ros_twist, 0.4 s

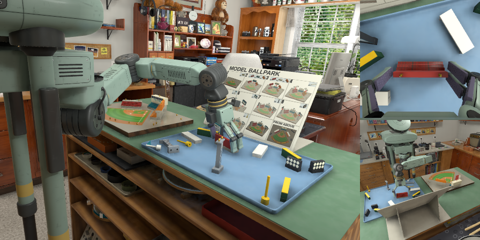R 665 -175 22, 30 -7 -95, -24 -97 0, 116. Base. Camera -66 -699 349, 67 69 -27, 73 -68 5

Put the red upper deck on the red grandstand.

twist: {linear: {x: 0.004, y: 0.000, z: -0.014}, angular: {x: 0.15, y: 0.60, z: 0.01}}
gripper: {position: 0.116}
cmd_vel: {linear: {x: 0.000, y: 0.000}, angular: {z: 0.000}}
